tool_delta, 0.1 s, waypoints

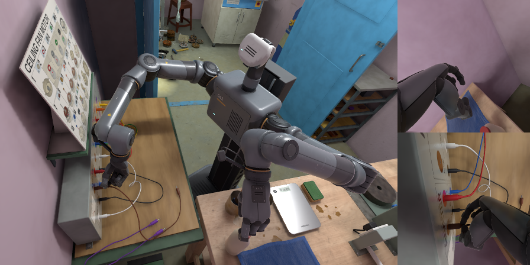R -225 789 384, -36 51 -78, 26 86 44, 0, tips 15 35 108, 24 51 109, 6 45 63, -14 42 57. L 206 567 203, 7 99 -13, 0 13 99, 18, tips 18 -22 107, 26 -70 109, 6 -44 75, -13 -40 67. Base. Camera 951, 12 74 66, 99 -16 0

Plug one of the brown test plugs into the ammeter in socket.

R512494507501501500500t503510496i499489494m500500502r500500501 L504499501500500500501t500501500i500499500m500500499r500500500 B500500500
